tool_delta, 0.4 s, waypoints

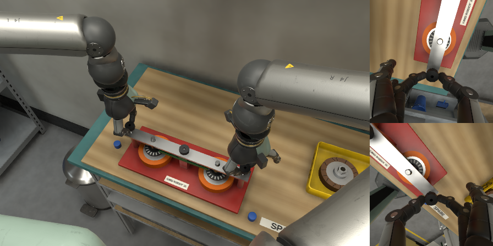R 123 696 358, 6 100 4, 88 -8 47, 21, tips 0 -21 145, 23 77 145, 0 18 146, -23 78 145. L -177 696 494, 2 100 6, -27 6 -96, 22, tips 0 22 145, 23 -78 145, 0 -17 146, -23 -79 145. Base. Camera 838, -3 82 58, 100 4 0

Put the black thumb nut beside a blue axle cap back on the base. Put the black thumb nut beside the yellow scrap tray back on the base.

R501499505500500500485t500508498i500501500m500488496r500500500 L499500504500500500486t500492498i500500500m500512496r500500500 B500500500
